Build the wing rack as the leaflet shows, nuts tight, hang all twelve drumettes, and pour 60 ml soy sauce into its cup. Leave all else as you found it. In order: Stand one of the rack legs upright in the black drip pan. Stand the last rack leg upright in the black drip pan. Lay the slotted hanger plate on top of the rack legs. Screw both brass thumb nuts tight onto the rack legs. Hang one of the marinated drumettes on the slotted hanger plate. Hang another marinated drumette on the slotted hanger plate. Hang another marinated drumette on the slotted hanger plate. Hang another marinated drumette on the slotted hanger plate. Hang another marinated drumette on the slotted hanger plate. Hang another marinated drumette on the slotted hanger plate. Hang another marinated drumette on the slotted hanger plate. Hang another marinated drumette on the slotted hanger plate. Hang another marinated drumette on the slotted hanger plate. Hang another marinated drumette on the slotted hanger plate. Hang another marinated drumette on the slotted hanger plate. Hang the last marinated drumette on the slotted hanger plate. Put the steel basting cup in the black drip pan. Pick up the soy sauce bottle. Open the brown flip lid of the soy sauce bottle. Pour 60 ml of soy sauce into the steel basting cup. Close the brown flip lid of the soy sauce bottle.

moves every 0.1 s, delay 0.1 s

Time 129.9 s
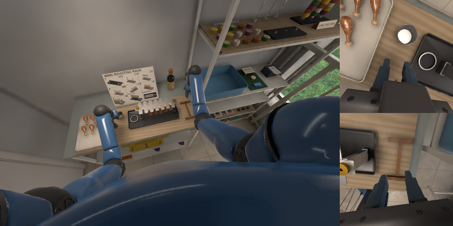C560 R537674390500600500587500550036e544632312 L389693346486595528588500547028e431646257 E486560

L438528482501494502500
L441528482501495501500
L454522485501496501500
L468515489501497501500
L484507495
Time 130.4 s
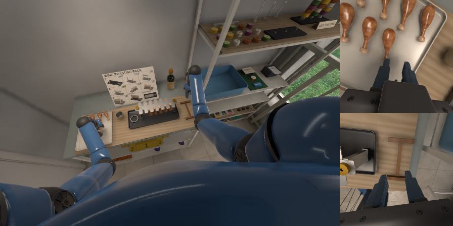C560 R538674390500600500587500550036e544632312 L360707337482594528584500555028e421643259 E486560

hold
L500499500
hold
L500502500
L500513500500499500500
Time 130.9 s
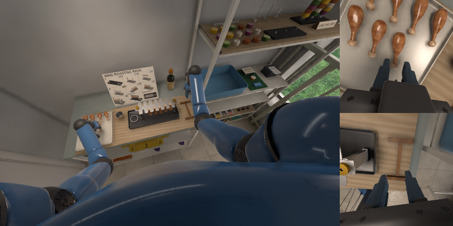C560 R537674390500600500587500550036e544632312 L357708336481594529583500555028e420643259 E486560

L500523499500497500500
L500524499
L500518500
L501509500
hold
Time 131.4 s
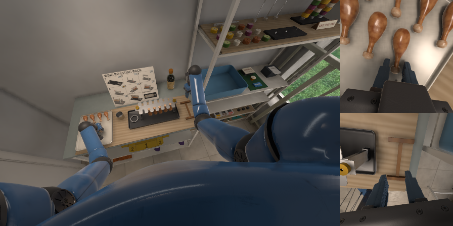C560 R537674390500600500587500550036e544632312 L357718336480594528582500558028e420642261 E486560

hold
L500500499500500500490
hold
hold
hold
hold
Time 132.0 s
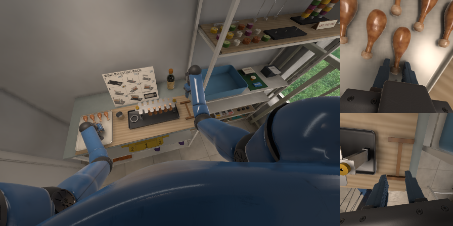C560 R537674390500600500587500550036e544632312 L358718336480594528582500558021e420642261 E486560

hold
hold
L500499500500500500497
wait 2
L499494502500500500496
L497487504500500500509
L495477507
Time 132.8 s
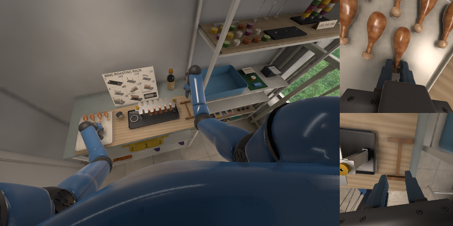C560 R537674390500600500587500550036e544632312 L357716337480594528582500558020e419642261 E486560

L493468510
L492463512
L495464511
L516470508499502500509
L539475504499505500500
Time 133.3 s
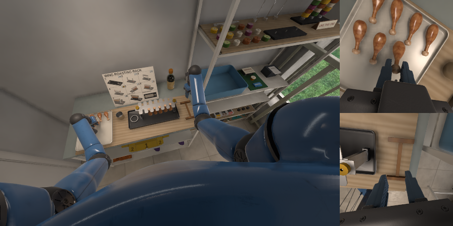C560 R538674390500600500587500550036e544632312 L357698342481594528582500557021e419641263 E486560

L554478501499506500500
L561479499499506499500
L563481499499506499500
L563484499498507499500
L563486499498507499500
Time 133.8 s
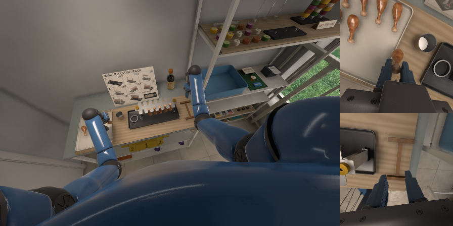C560 R537674390500600500587500550036e544632312 L389686342484595528588501547021e432647256 E486560

L563487500498506498500
L563488502499506498500
L563489504499507499500
L564490507498508499500
L565492510498507499500
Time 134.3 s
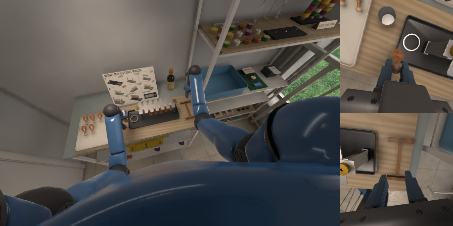C560 R537674390500600500587500550036e544632312 L423680344489596527594501535021e441648253 E486560

L563496515498507499500
L559500519499508498500
L546502519499507498500
L531503515499504499500
L516502508500502499500
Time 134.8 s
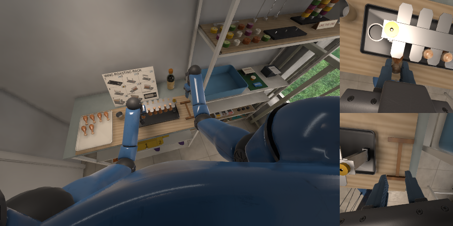C560 R537674390500600500587500550036e544632312 L451679352493597525597501524021e447646261 E486560

hold
hold
L500500499
hold
hold
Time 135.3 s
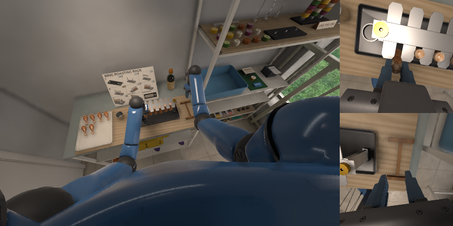C560 R537674390500600500587500550036e544632312 L452680353494597525597500524021e447645262 E486560

hold
hold
hold
L497500509
L494500518
L494500520
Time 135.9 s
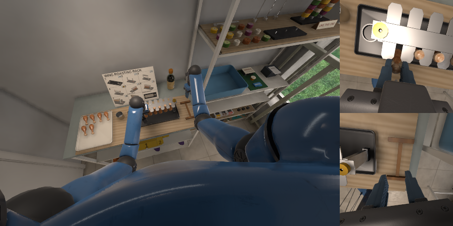C560 R537673390500600500587500550036e544632313 L451680356494597525597500524021e447644265 E486560

L496501517500500500510
L498500510500500500507
L499499503
hold
hold
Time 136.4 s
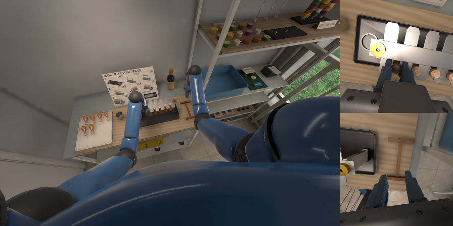C560 R537674390500600500587500550036e544632312 L449680361494597525597500524028e447642269 E486560

hold
hold
hold
hold
hold
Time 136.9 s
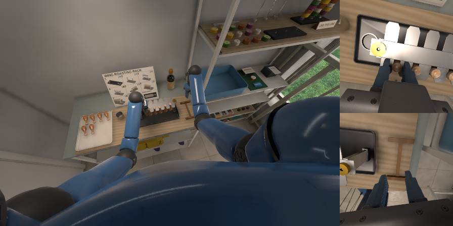C560 R537674390500600500587500550036e544632312 L449680361494597525597500524028e447643269 E486560

hold
hold
hold
hold
hold
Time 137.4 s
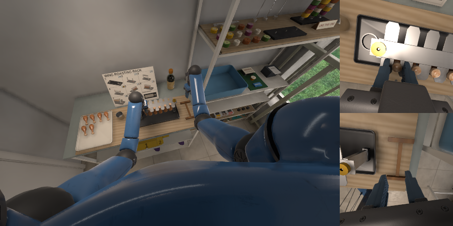C560 R537674390500600500587500550036e544632312 L449680361494597525597500524028e447643269 E486560

hold
hold
hold
hold
hold
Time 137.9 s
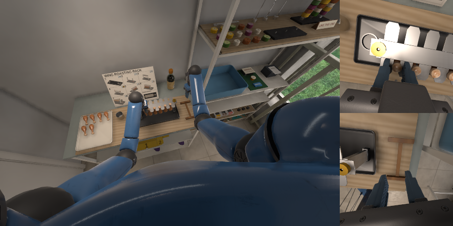C560 R537674390500600500587500550036e544632312 L449680361494597525597500524028e447643269 E486560

hold
hold
hold
hold
hold
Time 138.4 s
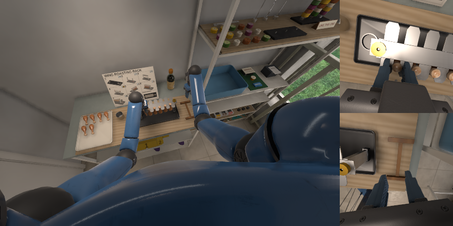C560 R537674390500600500587500550036e544632312 L449680361494597525597500524028e447643269 E486560

hold
hold
hold
hold
L500494499
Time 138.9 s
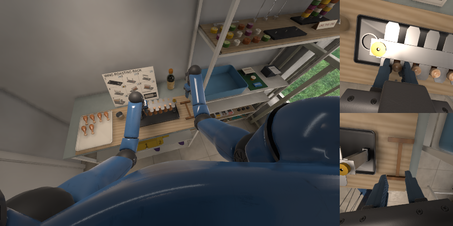C560 R537674390500600500587500550036e544632312 L449680361494597525597500524028e447643269 E486560

L501488497
L501485497
L497484496
L478487493501494500500
L456493489501487500500
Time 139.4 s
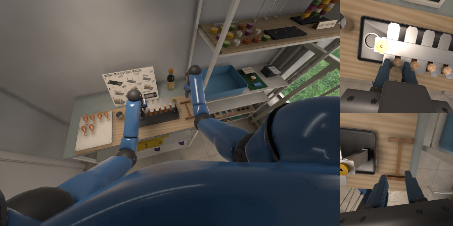C560 R537674390500600500587500550036e544632312 L445673359493596526596500527028e445643269 E486560

L441498487501485500500
L437500486501487500500
L448501488501490501500
L465501493501493501500
L483501497
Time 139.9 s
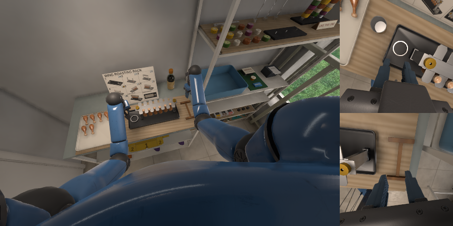C560 R538673390500600500587500550036e544632312 L418673353488596525588499547028e439644265 E486560

hold
hold
L501499500500499500500
hold
hold
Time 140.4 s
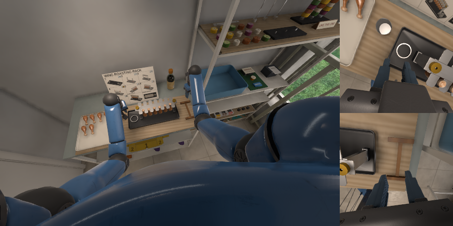C560 R537674390500600500587500550036e544632312 L416673353487596525587499549028e438644264 E486560

hold
hold
B501500500
B506500500
L500500500 B514500500
B521500500
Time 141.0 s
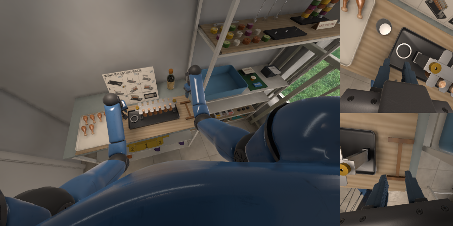C560 R537673390500600500587500550036e543632314 L416672353487596525587499548028e437644267 E486560

B525500500
B528500501
B528501501
B526501501
B522500500
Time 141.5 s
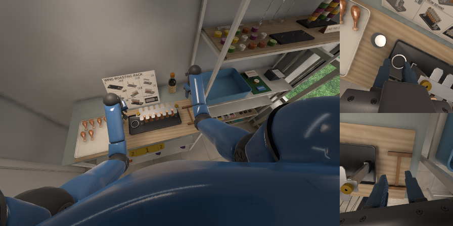C560 R537674389500600499587500550036e544632312 L416673352487596525587499548028e438644265 E486560

B516500500
B509500500
hold
hold
hold
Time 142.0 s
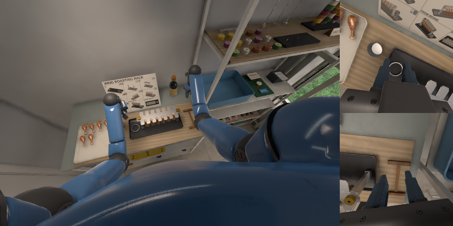C560 R537674389500600499587500550036e544632311 L416673353487596525587499548028e438644264 E486560

hold
hold
hold
R500502501 L500502501
R500506500e500506500 L500506500e500506500
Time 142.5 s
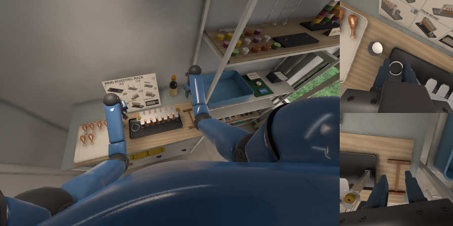C560 R537674390500600500587500550036e544632312 L416673353487596525587499548028e438644264 E486560

R500513499e500514500 L500513499e500514500
R500520499e500520500 L500520499e500520500
R500525500e500522499 L500525500e500522499
R500525500e500522499 L500525500e500522499
R500521500e500521500 L500521500e500521499
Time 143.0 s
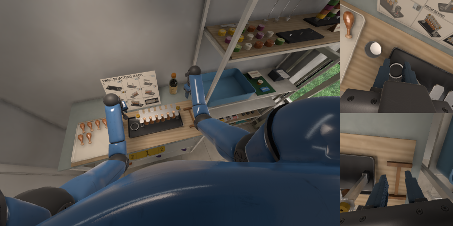C560 R537675390500600499587500550036e544634312 L416674353487596525587499548028e438646264 E486560

R500520500e500520500 L500520500e500520500
R500519500e500520500 L500519499e500520500
R500514499e500520501 L500514499e500520502
R500506500e500513501 L500506500e500513502
R500501500 L500501500
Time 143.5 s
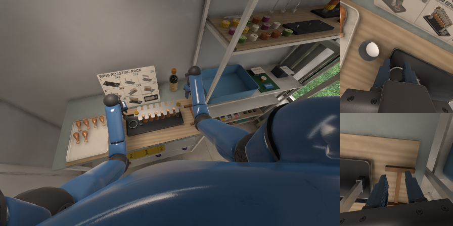C560 R537674390500600500587500550036e544632312 L416673353487596525587499548028e438644264 E486560

hold
hold
hold
L487503492499500499500
L473507483497501499500
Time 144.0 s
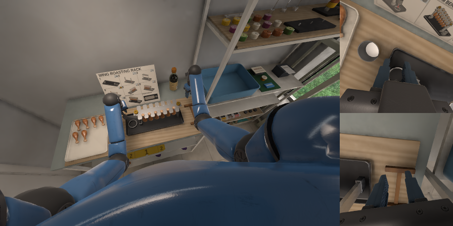C560 R537674390500600500587500550036e544632312 L416673353487596525588499548028e437644264 E486560

L460510476495501498500
L452512471495501497500
L448513469495501497500
L448513468494501498500
L449512469494502498500
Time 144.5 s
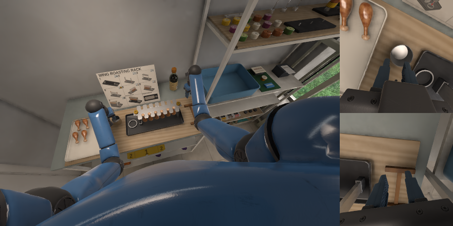C560 R537674390500600500587500550036e544632312 L392679338492598517588499547028e429645260 E486560

L450511469494502498500
L449511468494501498500
L449511468494501498500
L450511468494501498500
L452510468495501498500
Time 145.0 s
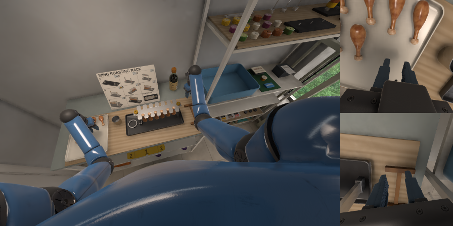C560 R537674390500600500587500550036e544632312 L363686321498600506590499544028e417642260 E486560

L464507475496501499500
L477504484497501499500
L488501491498500500500
L495500496
L498500499
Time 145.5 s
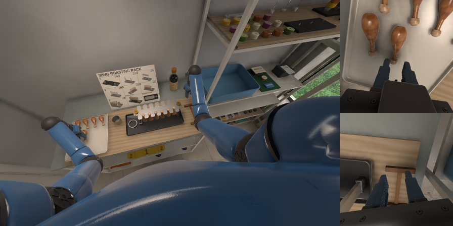C560 R537674390500600500587500550036e544632312 L349689311500600500590500543028e410639260 E486560

hold
hold
hold
hold
hold
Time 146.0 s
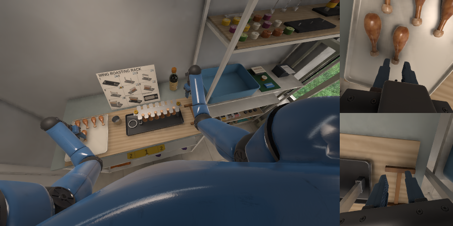C560 R537674390500600500587500550036e544632312 L348689311500600500590500543028e410639260 E486560

L500499499
hold
hold
hold
L500513499
L501525499
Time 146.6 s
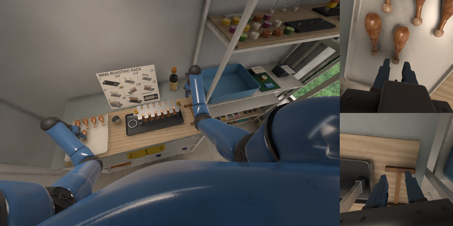C560 R537674390500600500587500550036e544632312 L348691310500600500590500543028e410639260 E486560

L501525499
L500518500
L500510500
hold
hold
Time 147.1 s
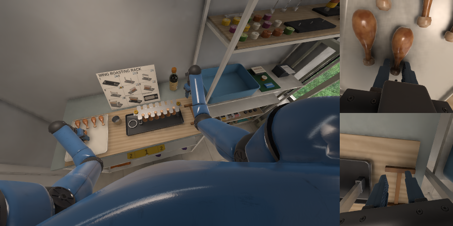C560 R537674390500600500587500550036e544632312 L348699310500600500590500543028e410639260 E486560

L500499499500499500490
hold
hold
hold
hold
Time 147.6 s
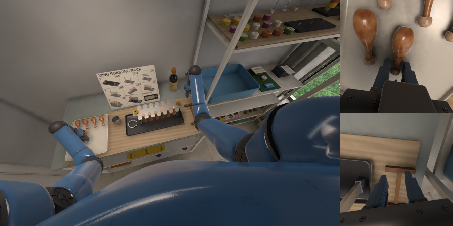C560 R537674390500600500587500550036e544632312 L348699310500600500590500544021e410639260 E486560

hold
hold
L500500500500500500497
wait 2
L499494502500500500496
L498487505500500500509
L496477509
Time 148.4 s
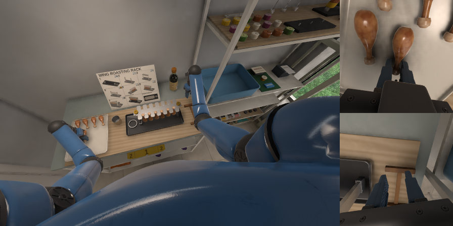C560 R537674390500600500587500550036e544632312 L348696311500600500590500544020e410639260 E486560

L494468511
L494463512
L497463514500501501509
L510465517502501505500
L525467520505500509500
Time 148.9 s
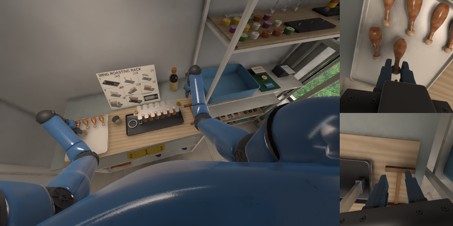C560 R538674390500600500587500550036e544632312 L348678319497600501590503543021e408636265 E486560

L538469523506500510500
L547470527506501509500
L551475529505502506500
L553481530504503504500
L554488531503504502500
